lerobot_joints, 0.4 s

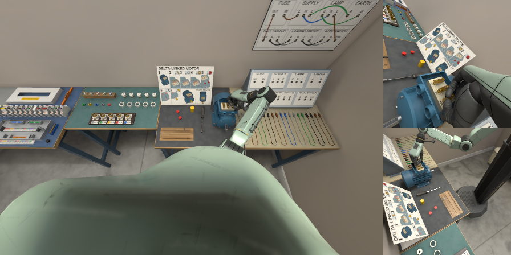R joints 18 33 75 37 -90 -63, 709 -67 188, 4 4 -100, 63 77 5, 0, tips 21 44 129, 26 67 131, 8 53 86, -14 49 77. Torso joints 752. Base. Camera 92 20 914, 46 15 -88, 31 -95 0
{"j1.pos": 18.2, "j2.pos": 32.6, "j3.pos": 75.0, "j4.pos": 36.8, "j5.pos": -90.4, "j6.pos": -63.1, "grip.pos": 0, "thumb_x.pos": 20.8, "thumb_y.pos": 44.4, "thumb_z.pos": 128.5, "index_x.pos": 25.6, "index_y.pos": 67.5, "index_z.pos": 130.8, "middle_x.pos": 8.2, "middle_y.pos": 53.0, "middle_z.pos": 86.2, "ring_x.pos": -13.5, "ring_y.pos": 49.4, "ring_z.pos": 76.5, "t1.pos": 751.7, "forward.pos": 0.0, "left.pos": 0.0, "turn_left.pos": 0.0}

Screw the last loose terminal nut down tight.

{"j1.pos": 18.2, "j2.pos": 32.5, "j3.pos": 75.1, "j4.pos": 36.8, "j5.pos": -90.4, "j6.pos": -63.0, "grip.pos": 4, "thumb_x.pos": 22.4, "thumb_y.pos": 39.1, "thumb_z.pos": 128.4, "index_x.pos": 24.4, "index_y.pos": 72.6, "index_z.pos": 130.1, "middle_x.pos": 8.2, "middle_y.pos": 53.0, "middle_z.pos": 85.6, "ring_x.pos": -13.5, "ring_y.pos": 49.4, "ring_z.pos": 76.1, "t1.pos": 751.6, "forward.pos": 0.0, "left.pos": 0.0, "turn_left.pos": 0.0}
